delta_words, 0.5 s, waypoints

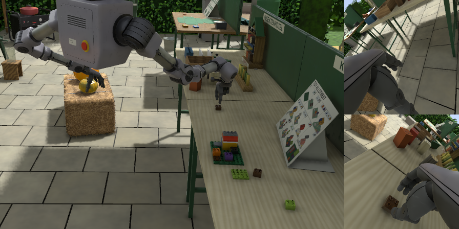R 292 760 1946, -1 100 -1, -6 1 100, 38, tips 15 20 124, 23 73 126, 5 73 125, -11 40 66, -27 37 60. L -433 793 2148, 0 100 0, -67 0 -74, 96, tips 15 12 123, 26 -105 124, 5 -106 125, -16 -106 122, -40 -102 103. Base. Camera 819, 2 40 91, 100 -4 0

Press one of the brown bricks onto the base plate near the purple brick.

R down 10 tipaway 0t500500500i500500500m500500499r500500501l500500500 L right 0 B500500500
